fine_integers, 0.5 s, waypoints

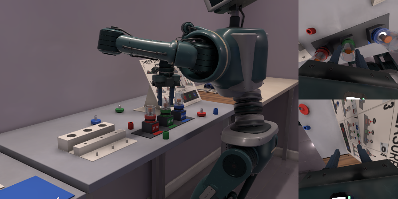R 420 -320 217, 0 0 -100, 100 1 0, 54. L 281 90 105, 0 1 -100, -54 -84 -1, 41. Base. Camera -427 1144 406, 59 -78 -22, -80 -60 0
42032,-31997,21686,-22148,-22269,93,5401,28107,9000,10543,-30091,8776,32,4110,0,0,0

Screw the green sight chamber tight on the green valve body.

42030,-32015,21669,-22144,-22269,91,5401,28072,8988,10523,-23277,21034,-69,5110,-3,0,0
